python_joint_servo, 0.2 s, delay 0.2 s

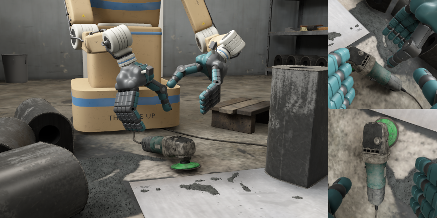R joints 50 -1 74 19 -85 84, 634 -10 169, 5 38 -92, 36 -87 -34, 116, tips 0 -72 180, 43 69 184, 14 69 184, -14 69 184, -43 69 184. L joints 30 24 92 69 -69 52, 608 136 235, 27 -73 -63, -70 -60 40, 115, tips 0 72 180, 43 -69 183, 14 -69 183, -14 -69 183, -43 -69 183. Torso joints 14. Camera 1699 -266 408, -94 27 -20, 27 96 1
right.servo_j([0.865, -0.014, 1.294, 0.333, -1.491, 1.461])
right.gripper.move(0.116)
right.move_thumb(0.000, -0.072, 0.180)
right.move_index(0.043, 0.069, 0.184)
right.move_middle(0.014, 0.069, 0.184)
right.move_ring(-0.014, 0.069, 0.184)
right.move_little(-0.043, 0.069, 0.184)
left.servo_j([0.525, 0.427, 1.599, 1.200, -1.209, 0.911])
left.gripper.move(0.115)
left.move_thumb(0.000, 0.072, 0.180)
left.move_index(0.043, -0.069, 0.183)
left.move_middle(0.014, -0.069, 0.183)
left.move_ring(-0.014, -0.069, 0.183)
left.move_little(-0.043, -0.069, 0.183)
torso.move(0.014)

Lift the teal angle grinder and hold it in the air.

right.servo_j([0.942, -0.090, 1.053, 0.278, -1.308, 1.450])
right.move_index(0.043, 0.070, 0.183)
right.move_middle(0.014, 0.070, 0.183)
right.move_ring(-0.014, 0.070, 0.183)
right.move_little(-0.043, 0.070, 0.183)
left.servo_j([0.512, 0.451, 1.592, 1.277, -1.190, 0.820])
left.gripper.move(0.116)
left.move_middle(0.014, -0.069, 0.184)
